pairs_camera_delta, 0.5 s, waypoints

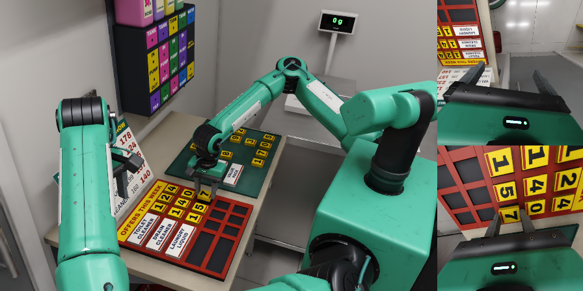R -42 153 1170, -5 83 56, -94 -23 25, 43. L -235 127 722, -5 83 56, -52 45 -72, 110. Camera 1730, 5 -83 -56

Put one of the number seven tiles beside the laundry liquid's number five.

R: position x=+0 y=+16 z=+10 grip=-10 | L: position x=+0 y=+0 z=+0
